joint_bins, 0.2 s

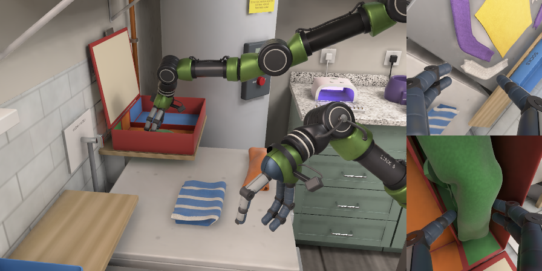R joints 3 56 30 -19 -73 -81, 820 -235 103, 29 36 -89, 0 93 38, 55, tips 0 -37 145, 12 35 147, -12 35 146. L joints -1 -13 139 -41 -69 -145, 463 324 194, 36 31 -88, 68 56 47, 69, tips 0 43 145, 12 -42 147, -12 -43 147. Torso joints 670. Base. Camera 501 887 628, 11 -90 -42, -99 -13 1

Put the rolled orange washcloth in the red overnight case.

129 126 133 130 125 126 130 128 126 128 128 130 128 128 130 128 128 128 128 128 128 128 140 128 128 128 128 128 128 128 128 128 128 128 128 128
